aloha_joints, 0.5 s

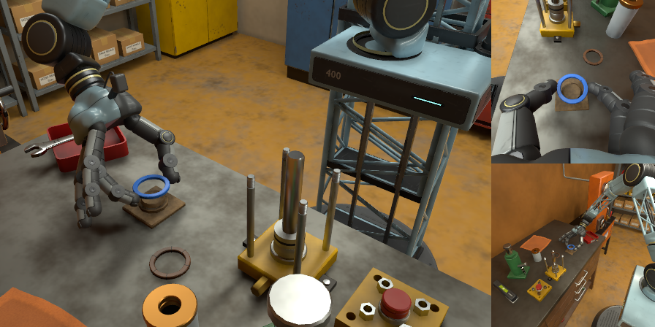R joints 46 43 19 104 38 63 -50, 651 -129 951, 10 77 -63, 99 -11 2, 55, tips 0 -41 176, 30 106 170, 0 37 178, -30 107 169. Torso joints 491. Base. Camera 1010 342 1398, -65 -49 -58, -61 79 0
[0.797, 0.746, 0.335, 1.815, 0.664, 1.102, -0.865, 0.36, 0.000, -0.041, 0.176, 0.030, 0.106, 0.170, 0.000, 0.037, 0.178, -0.030, 0.107, 0.169, 0.491, 0.000, 0.000, 0.000]

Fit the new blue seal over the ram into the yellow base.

[0.799, 0.728, 0.338, 1.814, 0.663, 1.119, -0.852, 0.26, 0.000, -0.038, 0.176, 0.030, 0.109, 0.168, 0.000, 0.032, 0.178, -0.030, 0.109, 0.169, 0.491, 0.000, 0.000, 0.000]
